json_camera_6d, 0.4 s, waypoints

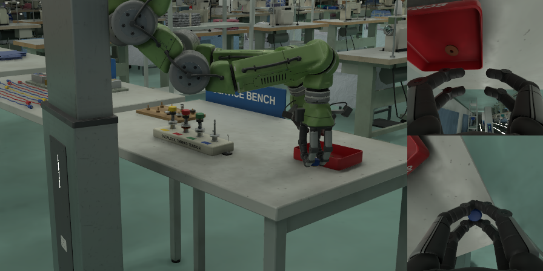R 274 62 1443, 0 97 25, 22 24 -94, 0, tips 19 -3 146, 18 3 147, -18 3 146, -18 -3 147. L 336 -16 1713, 42 75 51, -59 -20 78, 34, tips 18 25 131, 18 -25 131, -18 -25 130, -18 25 130. Base. Camera 1313, 0 -97 -25
{"right": {"position": [0.274, 0.062, 1.443], "rotation": [0.976, -0.059, 0.212, 0.220, 0.243, -0.945], "gripper": 0.000, "thumb": [0.019, -0.003, 0.146], "index": [0.018, 0.003, 0.147], "middle": [-0.018, 0.003, 0.146], "ring": [-0.018, -0.003, 0.147]}, "left": {"position": [0.336, -0.016, 1.713], "rotation": [-0.684, 0.634, -0.361, -0.594, -0.197, 0.780], "gripper": 0.034, "thumb": [0.018, 0.025, 0.131], "index": [0.018, -0.025, 0.131], "middle": [-0.018, -0.025, 0.130], "ring": [-0.018, 0.025, 0.130]}, "base": [0.000, 0.000, 0.000]}

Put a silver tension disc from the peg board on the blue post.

{"right": {"position": [0.274, 0.062, 1.443], "rotation": [0.976, -0.060, 0.211, 0.220, 0.242, -0.945], "gripper": 0.000, "thumb": [0.018, -0.001, 0.145], "index": [0.018, 0.000, 0.145], "middle": [-0.018, 0.000, 0.145], "ring": [-0.018, 0.000, 0.145]}, "left": {"position": [0.227, -0.045, 1.837], "rotation": [-0.886, 0.440, -0.147, -0.276, -0.245, 0.930], "gripper": 0.034, "thumb": [0.018, 0.024, 0.131], "index": [0.018, -0.025, 0.131], "middle": [-0.018, -0.024, 0.131], "ring": [-0.018, 0.025, 0.131]}, "base": [0.000, 0.000, 0.000]}
